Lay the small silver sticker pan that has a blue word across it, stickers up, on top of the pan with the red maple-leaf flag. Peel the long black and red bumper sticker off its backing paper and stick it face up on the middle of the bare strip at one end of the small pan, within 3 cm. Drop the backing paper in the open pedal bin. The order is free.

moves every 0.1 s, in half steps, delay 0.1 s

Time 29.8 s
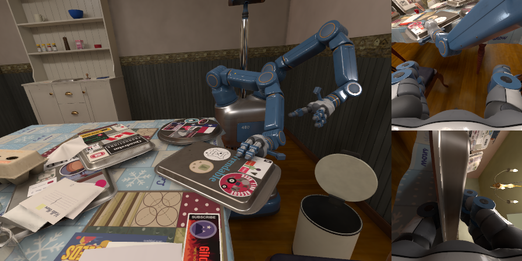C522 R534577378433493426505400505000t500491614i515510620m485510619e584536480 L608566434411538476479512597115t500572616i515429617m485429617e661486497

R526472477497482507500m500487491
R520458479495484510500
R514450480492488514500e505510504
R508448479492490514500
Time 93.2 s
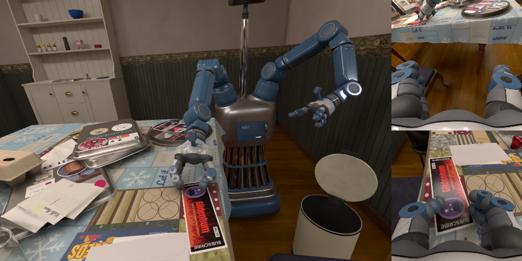C522 R491574348490554416401499512037t500470616i515528617m487530618e511516464 L608565434411538476479512597115t500572616i515429617m485429617e661486497

Rm493497499
Rm493496499
R503504501m493496499
R510506501m493496499
R518506503m493496499
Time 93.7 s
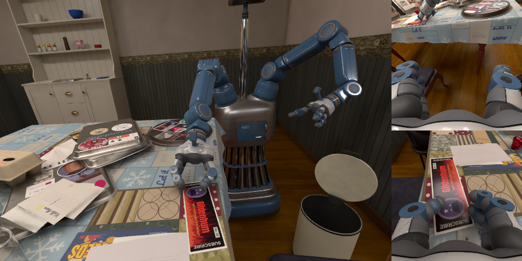C522 R491573348490554416401499512036t500470616i515528617m486530617e512516464 L608565434411538476479512597115t500572616i515429617m485429617e661486497

R528506504
R536506502m493496499
R539506502m492497499
R537506503
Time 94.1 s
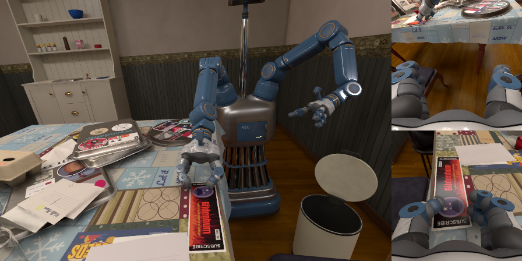C522 R496573348490554416401499512036t500470616i515528617m485528617e514513464 L608565434411538476479512597115t500572616i515429617m485429617e661486497

R539506502
R537506503
R532506502
R520506502
